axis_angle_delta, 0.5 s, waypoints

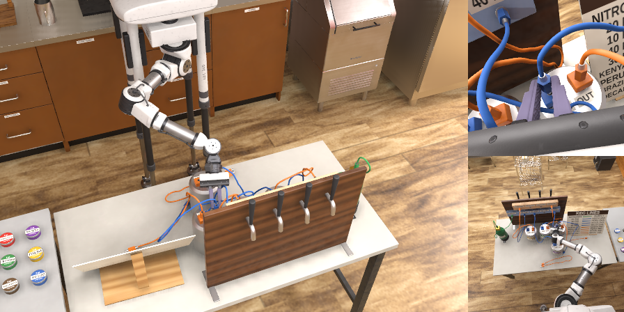R 915 -58 967, 81 -22 -55, -27 -96 -1, 17. Base. Camera 2066 -445 2450, -66 26 -71, 36 93 1

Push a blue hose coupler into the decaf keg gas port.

position: 0.2 -0.1 -0.6; rotation: -0.13 -0.99 -0.01 0.7; gripper: 0.0
base: 0.0 0.0 0.0
